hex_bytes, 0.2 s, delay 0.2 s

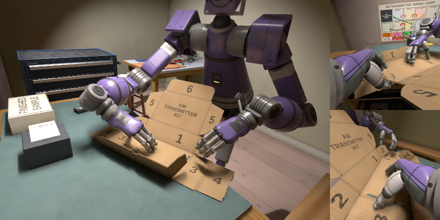R -68 389 595, 31 90 31, 82 -9 -56, 96, tips 16 -11 123, 21 106 124, 4 106 126, -13 107 121. L 145 351 516, -54 82 17, 61 24 75, 43, tips 14 -17 125, 21 -75 125, 4 -75 125, -12 -76 122. Base. Camera 419, 2 41 91, 100 -5 0

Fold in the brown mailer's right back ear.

8008008008008008000008317F27FF80080080080080080080080080091F7D19247898368B99397FA7F1805800800800800800800800800800800800800
